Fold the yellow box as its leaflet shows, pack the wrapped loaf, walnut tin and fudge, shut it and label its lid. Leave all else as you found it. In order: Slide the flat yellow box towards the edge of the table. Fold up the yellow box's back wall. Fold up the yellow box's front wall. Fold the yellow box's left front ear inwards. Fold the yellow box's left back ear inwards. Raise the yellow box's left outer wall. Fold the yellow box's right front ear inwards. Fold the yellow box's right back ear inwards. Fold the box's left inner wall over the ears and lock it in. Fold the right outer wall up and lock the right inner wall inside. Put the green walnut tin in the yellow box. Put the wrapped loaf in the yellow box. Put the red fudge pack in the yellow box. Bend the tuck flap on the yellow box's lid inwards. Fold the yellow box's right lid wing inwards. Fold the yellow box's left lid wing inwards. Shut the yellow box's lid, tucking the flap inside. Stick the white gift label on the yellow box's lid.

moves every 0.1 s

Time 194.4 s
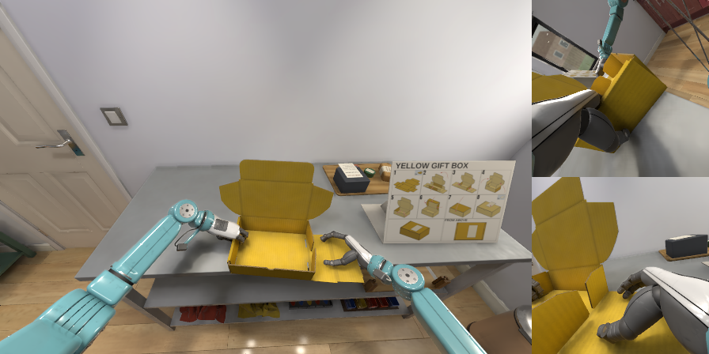C540 R552645327417554515509486599066t519507625i521587625m504587626e595607227 L474644336518596521402516512004t516458621i521439624m504439625e415599267

Rt477500497 Lt501491497i500514495m501512496
Rt476500497 Lt501490496i500515495m501512495
R500511498t476500496m494501500 L497501502503500500500i500513496m500509496
R498504498t475500496 L498501502509500500500t500495498i499510496m500508496
R501496497 L499500501514500500500t500498500i499508497m500507497
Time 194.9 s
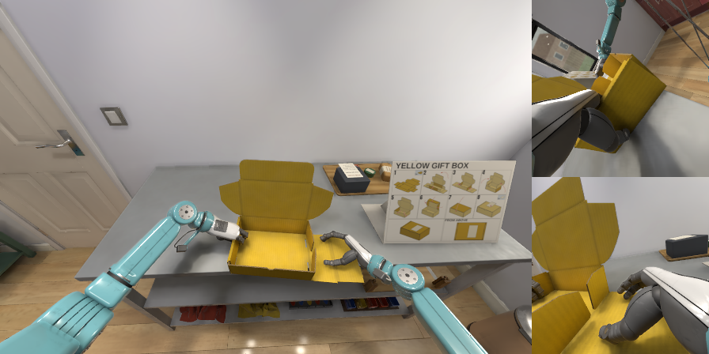C540 R552644326417554515509486599066t515507624i521587625m501588625e596607226 L474644336519595526402516513004t516458621i522440625m504439625e414599265

R506490495 L499500500516499499500t500500501i499506498
R518485490m502499500 L499500500515499499500t500501500
R531481483t488498497m504499500 L500502500511500499500i500504499
R531483484t502498501m505499500 L501504500507500500500t499497499i500504499m500507497
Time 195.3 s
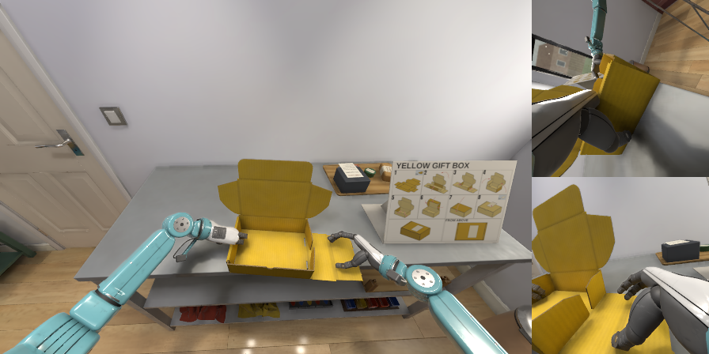C540 R559638322418556514509487599066t494507621i521587625m500588626e602602221 L474643336520588544402514515005t516463622i521442624m504442624e411602258

R516491492t514499503 L501507500m500505498
R504498499t517500503 L501510499t498496500i500502500
Rt515501502 L500513499t498497500
L500514499t500495499m500502500
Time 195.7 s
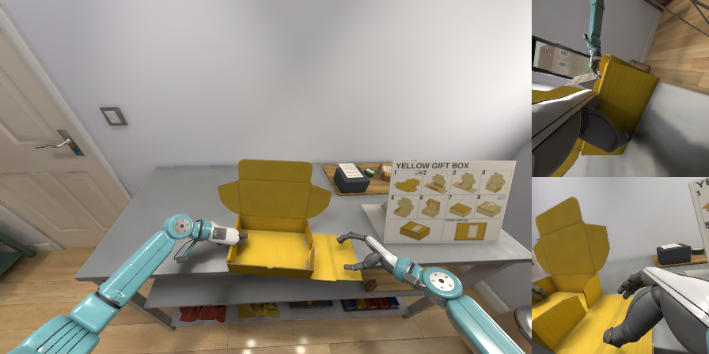C540 R563636320418556514508487599067t511506624i521587625m504587626e604601219 L474644336520587545402515515006t516463623i521442624m504442624e411603258

Lt500494498i500503499m500503499
Rt502500500
Lm500503499
hold
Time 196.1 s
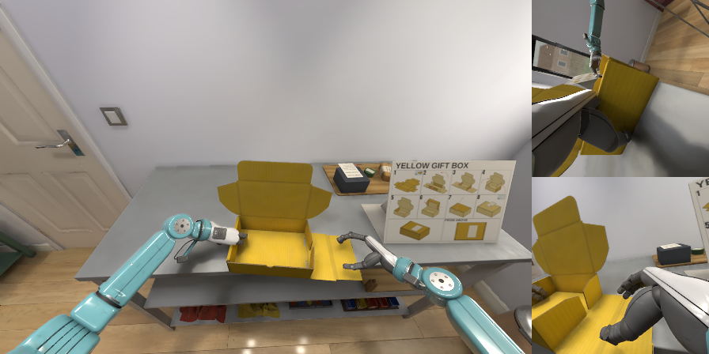C540 R563636320418556514508487599066t515506624i521587625m504587626e604601219 L474644337520587544402514515005t515463623i521442624m504442625e411603258

hold
Rt500501500 L500506500502500500500t500497500i500501500m500502500
Rt500508500i500495500m501497499 L500500500500500501500t500500501i500501500m500500499
Rt500503500i500498500m500498500 L501497501499499503500t500501500i500499500m500499500
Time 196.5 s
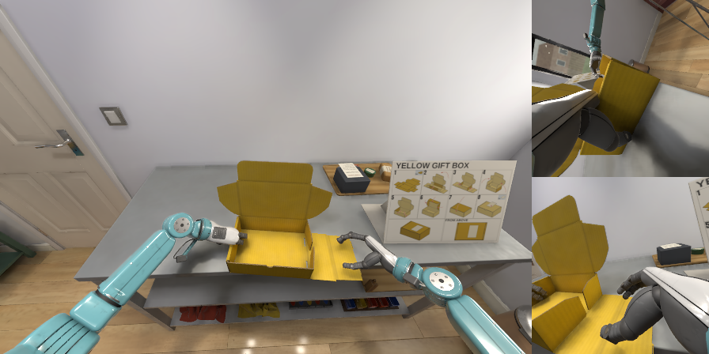C540 R563636319418556514508487599061t515510624i521585625m504586625e604601219 L474643336518589543402513514007t515463624i521441625m504441625e411602258

Rt500505500i500497500m500498500 L503496502498498506500t500502500i500499500m500498500
Rt501514499i500491500m500494500 L504496502496498508500t500502500i500498500m500498500
R502501496501501502500t500502500i500498500m500499500 L504497501495498508500t500503500i500497500m500497500
R515508479506506509500t500496500i500501500m500499500 L503498501494497508500t500509500i500491500m500491500
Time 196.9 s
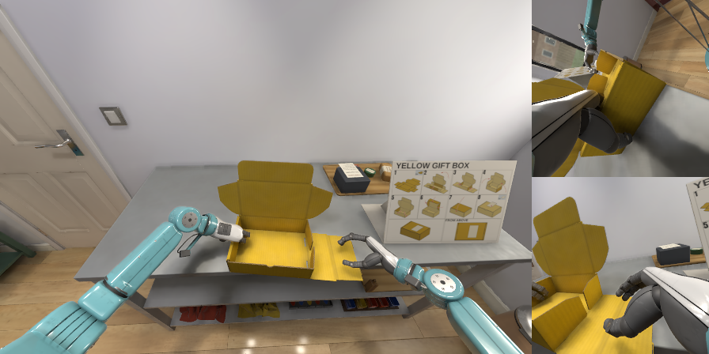C540 R564636318417553516510485598050t516517624i521580625m504582625e603601218 L475643336507592537401503511013t515467624i522439625m504438625e412601262

R529515459511513516500 L503497501494497508500t500515500i500485500m500486500
R536518448515516519500 L503497501494497509500t500519500i500481500m500482500
R534519449515517520500 L504498501494498509500t500520500i500481500m500483500
R524525461508517520500 L504499502494498509500t500520500i500482500m500482500
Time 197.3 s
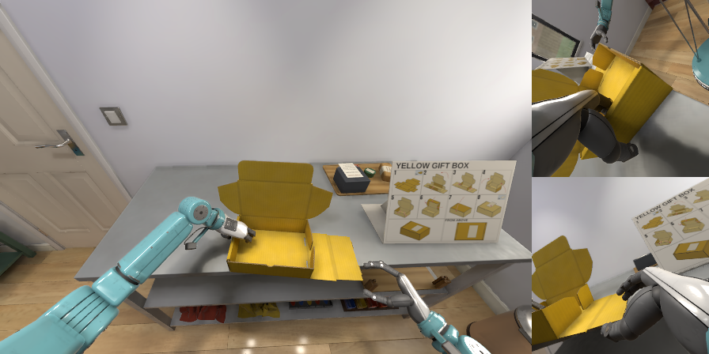C540 R578642299413524544537474589057t515511624i521582625m504583625e583607203 L475642337494595529401491507056t515489624i522416625m504417625e416598268

R512530474499516519500 L503499501494497508500t500515500i500487500m500486500
R495530490493513515500 L503498501494497508500
R480525501490510512500 L503499501494498508500
R467515507492505507500 L502502501495498506500
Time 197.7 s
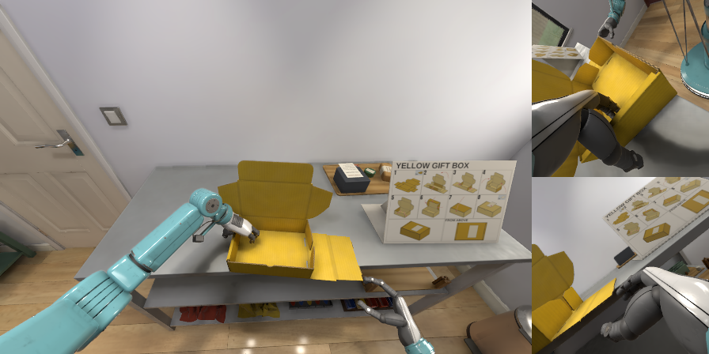C540 R574653296419512557556491582057t515511624i521583625m504583625e570610202 L476641337482596520402480505079t515500624i522406625m504406625e420595273

R460504507 L501505501497499504500
R459496507500499499500e480499494 L501508500499500502500
R461492507502499498500e487498493 L500511499
R465486507505497496500e495497493 L499511499i499498500
